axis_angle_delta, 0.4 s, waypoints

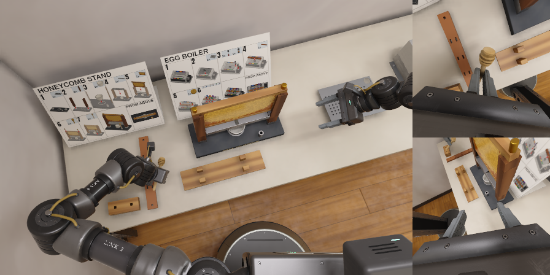R 559 -107 287, 0 70 -72, 100 0 0, 70. L 406 460 142, 20 -6 -98, -35 -93 -1, 9. Base. Camera 146 231 1284, 32 4 -95, 0 -100 -5

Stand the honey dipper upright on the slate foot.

right position: 0.0 0.0 0.0
left position: 3.8 -16.2 2.1; rotation: -0.21 -0.84 0.51 29.6; gripper: 0.0
base: 0.0 0.0 0.0
